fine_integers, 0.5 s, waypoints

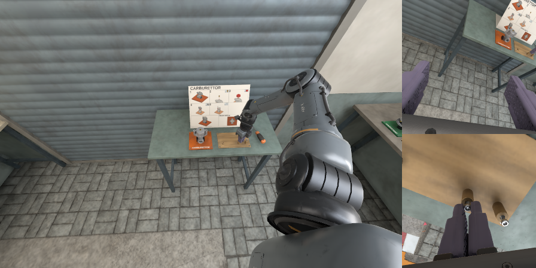R 193 -702 59, 0 0 -100, -47 -88 0, 8. L 546 244 499, 24 -82 -53, -85 -44 30, 94. Base. Head -65 52. Camera 191 -68 861, 26 -56 -79, -91 -42 0
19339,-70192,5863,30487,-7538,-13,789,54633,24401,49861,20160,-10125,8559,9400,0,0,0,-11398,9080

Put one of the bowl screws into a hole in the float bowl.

20247,-69775,9863,30487,-7544,-8,516,54628,24421,49893,20161,-10132,8559,9400,12,-7,-2,-11378,9082
